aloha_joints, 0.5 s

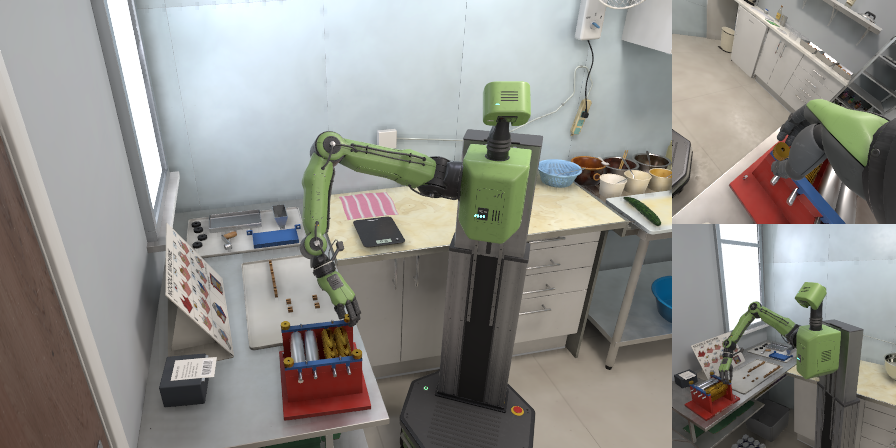R joints -43 121 102 29 86, 451 -323 999, -5 10 -99, 61 79 5, 33, tips 14 23 124, 24 70 125, 6 70 126, -10 42 61. Torso joints 737. Base. Camera 1580 101 1973, -81 -32 -49, -35 94 -3
[-0.745, 2.117, 1.778, 0.504, 1.494, 0.34, 0.014, 0.023, 0.124, 0.024, 0.070, 0.125, 0.006, 0.070, 0.126, -0.010, 0.042, 0.061, 0.737, 0.000, 0.000, 0.000]

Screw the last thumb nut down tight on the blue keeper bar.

[-0.780, 2.220, 1.759, 0.640, 1.215, 0.52, 0.015, 0.014, 0.124, 0.023, 0.079, 0.125, 0.006, 0.080, 0.126, -0.010, 0.041, 0.066, 0.737, 0.000, 0.000, 0.000]
